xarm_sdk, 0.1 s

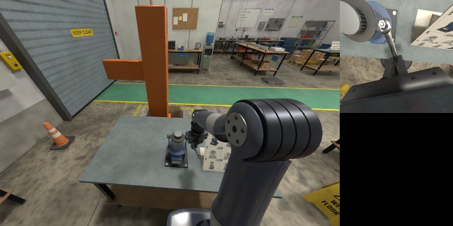R 442 49 1019, 0 0 -100, 38 -92 0, 12. Base. Camera 28 160 1580, 79 6 -61, 8 -100 0
arm.set_servo_cartesian([442.1, 49.2, 1018.9, -179.8, 0.0, 22.6])
arm.set_gripper_position(96)
base.move(0.0, 0.0, 0.0)

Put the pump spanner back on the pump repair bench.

arm.set_servo_cartesian([434.0, 40.1, 1021.5, -179.8, 0.0, 23.7])
arm.set_gripper_position(2)
base.move(0.0, -0.1, 0.0)
